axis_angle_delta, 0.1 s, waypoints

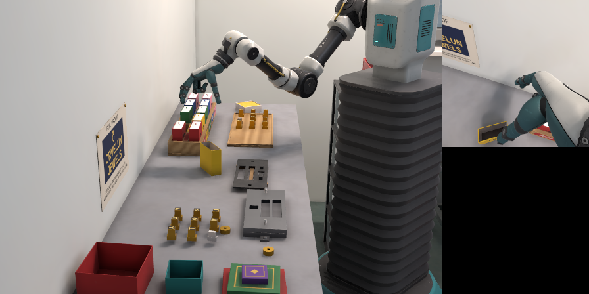R 645 -307 236, 33 27 -91, 63 -77 0, 96, tips 15 -12 123, 23 105 124, 6 107 125, -10 41 66, -21 39 59. Base. Camera 1855 1100 738, -64 -69 -34, -73 68 0

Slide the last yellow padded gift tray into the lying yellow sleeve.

position: 0.0 0.0 -0.1; rotation: -0.66 -0.23 0.72 0.9; thumb: 0.0 0.0 0.0; index: 0.0 0.0 0.0; middle: 0.0 0.1 0.0; ring: 0.0 0.1 -0.1; little: 0.0 0.0 -0.1
base: 1.4 0.3 -9.9
